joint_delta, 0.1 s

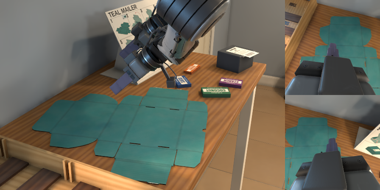R joints 44 37 -99 101 21 -69 67, 494 -137 1036, 72 -9 -69, 7 -98 20, 0. L joints 45 29 -105 96 21 -67 74, 471 73 1009, 71 0 -70, -12 -98 -13, 0. Torso joints 783. Base. Camera 220 1016 1457, 17 -89 -43, -98 -18 0

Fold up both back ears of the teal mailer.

R484576498473439774564500 L524577460462445776562501 B500500500
